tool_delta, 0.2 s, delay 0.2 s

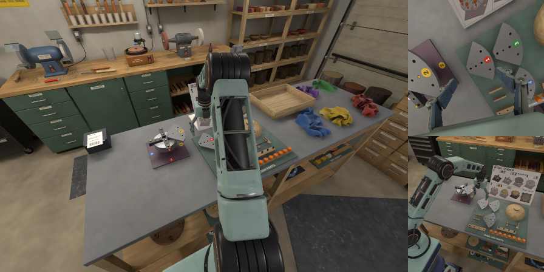R 1 594 672, -1 100 0, 98 1 22, 109. Base. Camera 716, 0 68 73, 100 0 0

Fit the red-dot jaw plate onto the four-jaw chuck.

R494517553499500506500 B500500500
